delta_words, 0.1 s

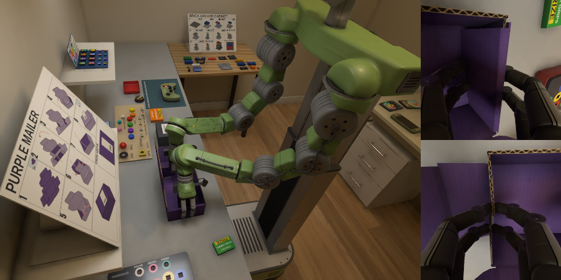R -61 935 795, 0 100 1, 28 1 -96, 0, tips 19 -2 143, 18 11 145, -18 6 143, -18 -8 143. L 6 946 576, 11 91 -40, 25 -41 -88, 36, tips 18 8 147, 18 -44 148, -18 -42 147, -18 8 147. Base. Camera 1767, 7 68 73, 99 -11 0

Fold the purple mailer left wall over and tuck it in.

R down 5 away 1 tipaway 0t500515490i500486495m501490495r500512494 L down 1 near 1 tipaway 0 close 19t500483489i500508499m500506500r500491495 B500500500
